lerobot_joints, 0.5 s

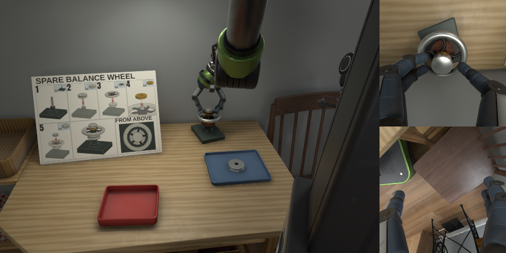R joints -20 38 40 14 -116 22, 566 -21 120, 0 0 -100, 100 0 0, 126, tips 0 -75 146, 12 74 147, -12 74 147. L joints 15 29 56 -39 -89 -84, 595 433 123, 0 -1 -100, -33 95 -1, 48, tips 0 33 145, 12 -32 146, -12 -32 147. Torso joints 721. Base. Camera -332 151 640, 79 31 -53, 37 -93 2
{"right_j1.pos": -19.8, "right_j2.pos": 38.1, "right_j3.pos": 40.2, "right_j4.pos": 13.9, "right_j5.pos": -115.9, "right_j6.pos": 21.7, "right_grip.pos": 100, "right_thumb_x.pos": 0.0, "right_thumb_y.pos": -74.8, "right_thumb_z.pos": 145.6, "right_index_x.pos": 11.5, "right_index_y.pos": 73.6, "right_index_z.pos": 146.7, "right_middle_x.pos": -11.5, "right_middle_y.pos": 73.6, "right_middle_z.pos": 146.7, "left_j1.pos": 15.4, "left_j2.pos": 29.3, "left_j3.pos": 56.1, "left_j4.pos": -39.1, "left_j5.pos": -88.7, "left_j6.pos": -84.3, "left_grip.pos": 38, "left_thumb_x.pos": 0.0, "left_thumb_y.pos": 33.4, "left_thumb_z.pos": 144.6, "left_index_x.pos": 11.5, "left_index_y.pos": -32.0, "left_index_z.pos": 146.2, "left_middle_x.pos": -11.5, "left_middle_y.pos": -31.8, "left_middle_z.pos": 146.5, "t1.pos": 720.6, "forward.pos": 0.0, "left.pos": 0.0, "turn_left.pos": 0.0}

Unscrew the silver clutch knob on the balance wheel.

{"right_j1.pos": -19.8, "right_j2.pos": 38.3, "right_j3.pos": 39.8, "right_j4.pos": 13.9, "right_j5.pos": -115.7, "right_j6.pos": 21.6, "right_grip.pos": 100, "right_thumb_x.pos": 0.0, "right_thumb_y.pos": -74.8, "right_thumb_z.pos": 145.6, "right_index_x.pos": 11.5, "right_index_y.pos": 73.6, "right_index_z.pos": 146.8, "right_middle_x.pos": -11.5, "right_middle_y.pos": 73.6, "right_middle_z.pos": 146.8, "left_j1.pos": 19.4, "left_j2.pos": 17.1, "left_j3.pos": 74.8, "left_j4.pos": -18.4, "left_j5.pos": -55.7, "left_j6.pos": -150.8, "left_grip.pos": 23, "left_thumb_x.pos": 0.0, "left_thumb_y.pos": 23.0, "left_thumb_z.pos": 145.6, "left_index_x.pos": 11.5, "left_index_y.pos": -21.6, "left_index_z.pos": 146.4, "left_middle_x.pos": -11.5, "left_middle_y.pos": -21.0, "left_middle_z.pos": 146.5, "t1.pos": 720.6, "forward.pos": -0.2, "left.pos": -0.1, "turn_left.pos": 0.0}
